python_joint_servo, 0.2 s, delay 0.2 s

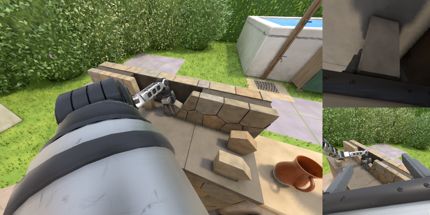R joints 46 36 -6 116 -66 72 -43, 392 -101 1305, 9 99 -7, 94 -7 33, 110. L joints 7 45 16 66 64 -85 -79, 399 518 826, 27 -32 -91, 76 65 0, 52. Torso joints 481. Base. Head 63 43. Camera 78 74 1359, 33 65 -69, 89 -45 0
right.servo_j([0.797, 0.630, -0.108, 2.025, -1.144, 1.251, -0.742])
right.gripper.move(0.110)
left.servo_j([0.120, 0.790, 0.278, 1.147, 1.125, -1.475, -1.377])
left.gripper.move(0.052)
torso.move(0.481)
base.move(0.000, 0.000, 0.000)
head.move(1.100, 0.759)

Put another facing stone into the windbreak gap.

left.servo_j([0.119, 0.789, 0.279, 1.147, 1.126, -1.473, -1.379])
left.gripper.move(0.092)
